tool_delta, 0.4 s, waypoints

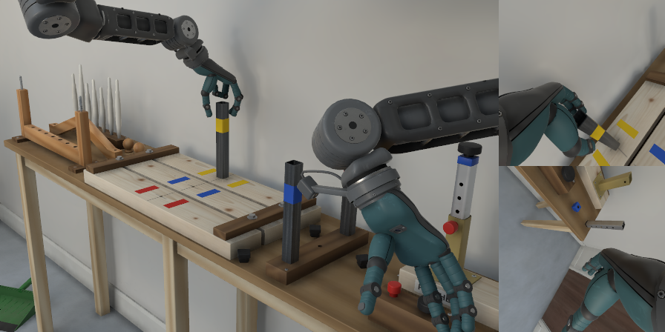R 183 368 553, -10 64 -77, 88 41 22, 96, tips 15 -12 123, 21 106 124, 4 106 125, -13 107 122. L -68 349 1431, -1 100 -1, -91 -2 -41, 49, tips 16 -15 124, 24 -79 126, 6 -79 125, -10 -41 61. Base. Camera 565, 0 33 94, 100 -1 0

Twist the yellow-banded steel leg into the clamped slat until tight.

R499500501t500500500i500500500 L504504500501500414495t500497500i499503500m501503501r500501505 B500500500
